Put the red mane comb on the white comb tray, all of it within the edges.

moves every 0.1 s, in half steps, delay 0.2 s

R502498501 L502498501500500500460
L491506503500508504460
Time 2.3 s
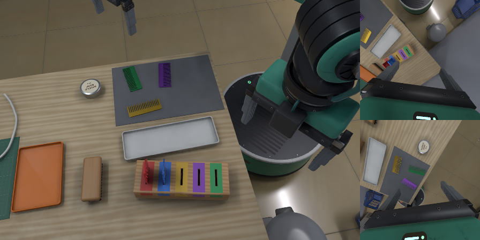C558 R458622396500600500425500566110e460582489 L537603303500600501574501433110e629562315

L470516507499520509460
L449528510499530513477
L430538512497534515500
L422544514497534515500
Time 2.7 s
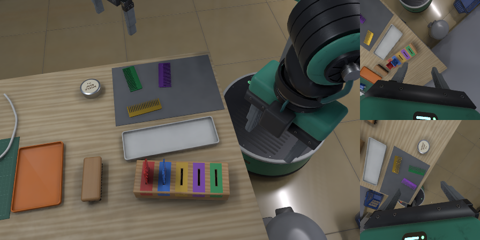C558 R458622397500600500425500566110e460582489 L533605304497600501570503429065e627563315

L422546514496534517500e447532508
L422546514494534517500e449534510
L425548513494534517500e447536511
L426552514494534517500
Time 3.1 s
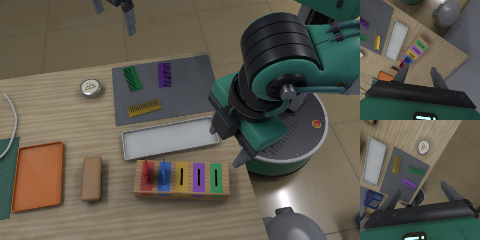C558 R458622396500600500425500566110e460582489 L516615307485599501547508412060e618569316

L427554513492534516500
L430556512489534517500
L433558511489534517500
L443554511489532517500
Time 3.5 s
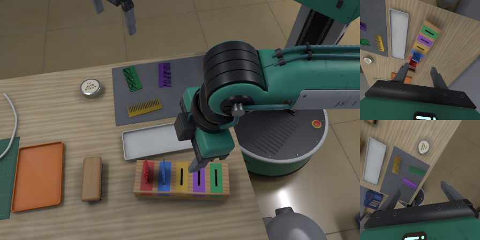C558 R458622396500600500425500566110e460582489 L499626309475597501523507403060e608577318

L454546508490528515500
L471534505492522512500e478528507
L486520503496512507500e487516506
L494508501498504503500e494508506
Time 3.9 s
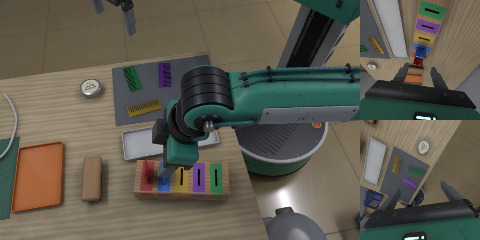C558 R458622397500600500425500566110e460582489 L488637311465594501501502400060e601586320

L499504502499502502500
hold
hold
hold
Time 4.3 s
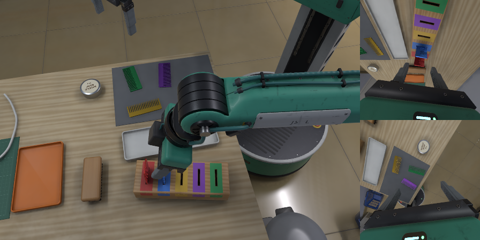C558 R458622397500600500425500566110e460582489 L486640312463593501496500400060e600588321

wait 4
L504496500
L507496500
hold
hold
hold
L492516502499500516500
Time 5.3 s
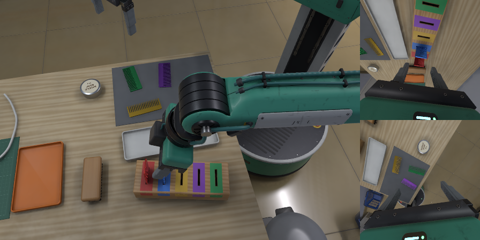C558 R458622397500600500425500566110e460582489 L486639312463593501497500400060e600588321

L480536501501498532500
L477546502502498537500
L477542502502500534500
L483534504500500522500
